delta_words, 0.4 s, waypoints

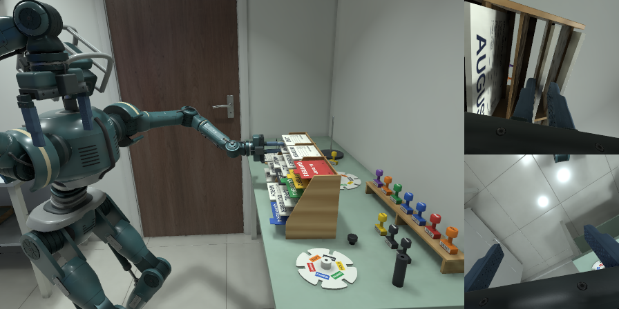R -345 147 590, 0 100 0, 33 0 94, 110. L 195 411 1232, 100 -2 -4, -2 -100 0, 17. Base. Camera 594, -1 33 94, 100 4 0

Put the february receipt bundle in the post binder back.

R right 0 L right 0 close 17 B500500500
